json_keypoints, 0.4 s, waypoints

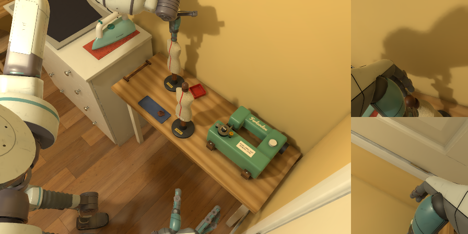R 641 -82 1023, 50 86 12, 86 -51 1, 119, tips 21 -14 152, 30 130 154, 6 130 155. L 638 653 1123, 1 -1 -100, -8 -100 1, 37, tips 22 -29 153, 34 -87 155, 9 -87 155. Base. Camera 544 -291 1930, 6 52 -85, 99 -10 0
{"right": {"points": [580.7, -184.6, 1008.1, 581.0, -46.6, 1022.1, 700.9, -117.1, 1023.2], "thumb": [21.3, -13.6, 151.9], "index": [29.9, 129.6, 153.6], "middle": [5.7, 130.2, 154.5]}, "left": {"points": [637.0, 654.3, 1243.1, 635.9, 624.6, 1123.3, 640.5, 681.7, 1122.8], "thumb": [21.8, -29.1, 153.2], "index": [34.0, -86.6, 154.9], "middle": [9.2, -87.0, 154.6]}, "base": [0.0, 0.0, 0.000]}

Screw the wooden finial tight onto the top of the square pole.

{"right": {"points": [581.1, -184.4, 1007.9, 581.2, -46.4, 1021.9, 701.2, -116.6, 1023.0], "thumb": [21.2, -13.5, 151.9]}, "left": {"points": [637.4, 655.1, 1243.3, 651.1, 635.2, 1123.5, 625.7, 673.8, 1123.1], "thumb": [20.9, -34.9, 153.2], "index": [33.9, -81.3, 154.5], "middle": [9.2, -82.0, 154.6]}, "base": [0.2, -0.1, 0.000]}
